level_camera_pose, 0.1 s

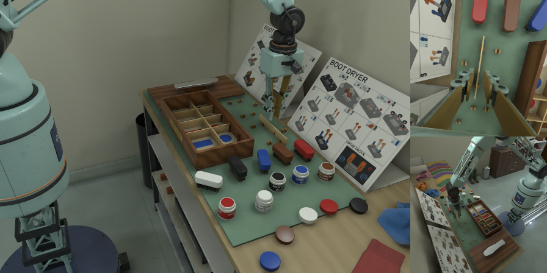R 254 629 1084, 0 100 0, -92 0 -38, 24. Base. Camera 1525, 0 56 83, 100 0 0
R564657521500600500408500462024 B500500500

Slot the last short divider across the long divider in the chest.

R564659521
